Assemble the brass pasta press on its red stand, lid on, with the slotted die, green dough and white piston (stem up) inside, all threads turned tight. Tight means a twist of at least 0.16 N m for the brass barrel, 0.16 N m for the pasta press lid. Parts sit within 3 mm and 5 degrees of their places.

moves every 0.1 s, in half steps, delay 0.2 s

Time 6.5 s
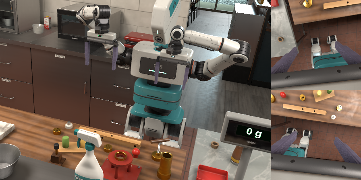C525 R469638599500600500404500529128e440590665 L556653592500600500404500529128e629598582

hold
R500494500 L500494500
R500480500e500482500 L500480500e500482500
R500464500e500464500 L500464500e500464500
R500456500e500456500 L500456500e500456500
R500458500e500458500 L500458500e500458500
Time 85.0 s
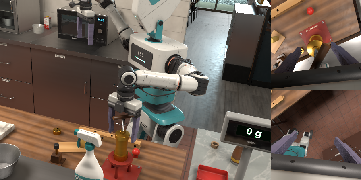C525 R439626664500600500445500583128e460578734 L502676508500600500593500462101e573620529

L500500500500392500500
L500500500500392500500
L500500500501392498500e499492502
L500500500501392498500
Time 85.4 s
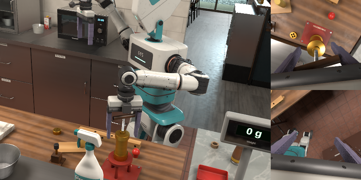C525 R439626664500600500445500583128e460578734 L502676508500600500586500552101e573620530

L500500500500392500500
L500500500500392500500
L501500498500398500460
L500500500500436500460
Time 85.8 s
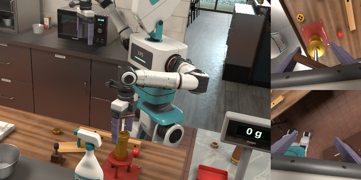C525 R439626664500600500445500583128e460578734 L502676508500600500530500595101e573619530

L500500500500478500460
hold
L500500500500500500460
L500500500500500500460
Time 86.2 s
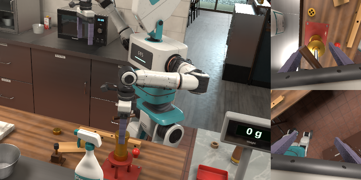C525 R439626664500600500445500583128e460578734 L502676508500600500502500600058e573619530

L500500500500500500490
L500500500500500500490
L500500500500500500490
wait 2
L500500500500546500500e499492502
L500500500500592500500
L501500498500608500500
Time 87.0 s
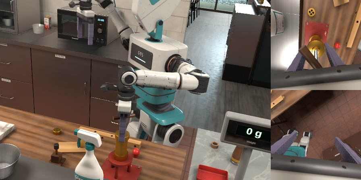C525 R439626664500600500445500583128e460578734 L502676508500600500526500597059e573618530

L501500498500608500500
L501500498500608500500
L501500498500608500500
L499500497500608500500
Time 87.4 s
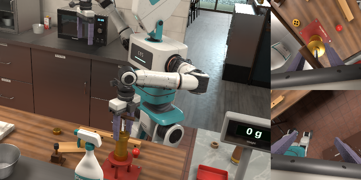C525 R439626664500600500445500583128e460578734 L502676509500600500588500547059e573619530

L499500497500608500500e500500500
L499500497500608500500
L499500497500608500500
L499500497499608502500
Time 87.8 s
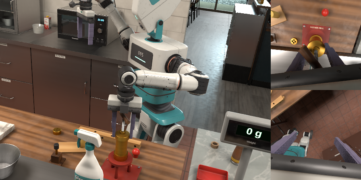C525 R440626664500600500445500583128e460578734 L502676509500600500597500477059e573620529

L499500497499608502500
L498500499501608503500e500498500
L496500498502608501500
L496500498502610501500
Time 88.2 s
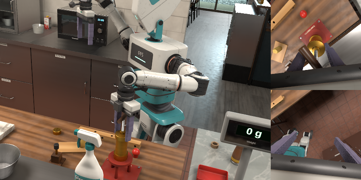C525 R439626664500600500445500583128e460578734 L502677508500600500549500413059e573620529

L496500498501610503500
L498500499501608503500
L498500499502608501500
L497500501502608501500e502498501
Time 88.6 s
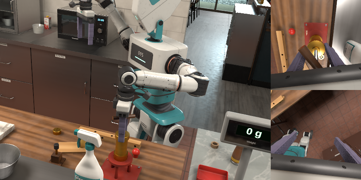C525 R439626664500600500445500583128e460578734 L502677508500600500459500409059e573622529

L497500501502608501500
L497500501502610501500
L497500501502610501500
L497500501500608500500
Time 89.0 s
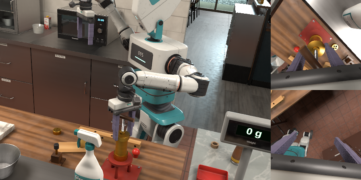C525 R440626664500600500445500583128e460578734 L502677508500600500405500469059e573622529

L499500502500608500500
L499500502500608500500e496494500
L499500502500608500500
L499500502500608500500
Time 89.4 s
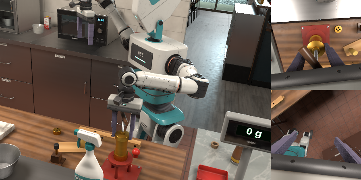C525 R439626664500600500445500583128e460578734 L502677508500600500408500539059e573622529

L500500500500602500540
L500500500500564500540
L500500500500516500540
L500500500500462500540
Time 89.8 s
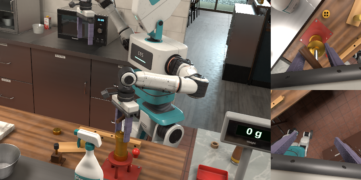C525 R439626664500600500445500583128e460578734 L502677508500600500454500589059e573623529

L500500500500422500540
L500500500500404500526
L500500500500400500500e502494501
L500500500500402500500
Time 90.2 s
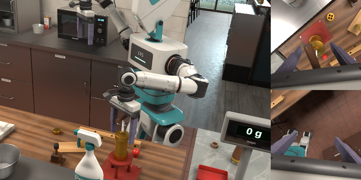C525 R439626664500600500445500583128e460578734 L502677508500600500418500557099e573623529

L500500500500402500500
L500500500500402500500
L500500500500402500500
L500500500500402500500e504494502
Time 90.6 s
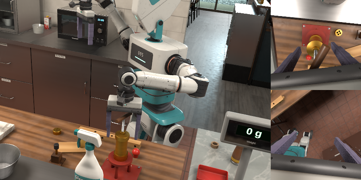C525 R439626664500600500445500583128e460578734 L502677508500600500403500477101e573622529

L500500500500402500500
L500500500502402501500
L500500500502400501500
L500500500500400500500
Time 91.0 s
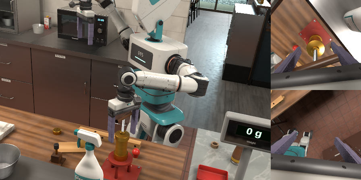C525 R439626664500600500445500583128e460578734 L502677508500600500437500422101e573622529

L500500500500402500500e504492502
L500500500500402500500
L500500500500402500500
L500500500500402500500
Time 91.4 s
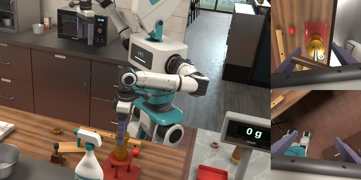C525 R439626664500600500445500583128e460578734 L502677508500600500508500400101e573621529

L500500500500408500460
L500500500500442500460
L500500500500480500460
hold
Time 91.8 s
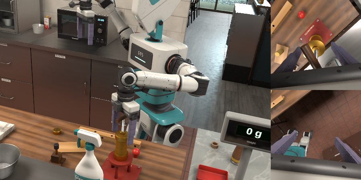C525 R439626664500600500445500583128e460578734 L502677508499600500565500424101e573621529

L500500500500500500460
L500500500500500500460
L500500500500500500460
L500500500500500500490
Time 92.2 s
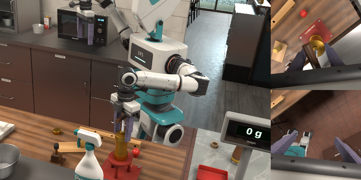C525 R439626664500600500445500583128e460578734 L502677508500600500566500425058e573621529

L500500500500500500490
L500500500500500500490
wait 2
L500500500500544500500
L500500500500588500500e496494500
L500500500500602500500
L500500500500604500500
L500500500500604500500
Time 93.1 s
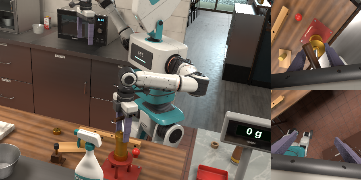C525 R439626664500600500445500583128e460578734 L502677508500600500519500402058e573621529

L500500500500600500500
L500500500500586500500
L501500498500572500500
L501500498500566500500
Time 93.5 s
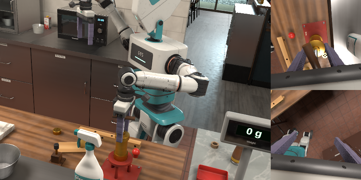C525 R439626664500600500445500583128e460578734 L502677508500600500449500414058e573622529

L501500498500566500500
L501500498500566500500e502496501
L498500499500566500490
L497500501500544500490
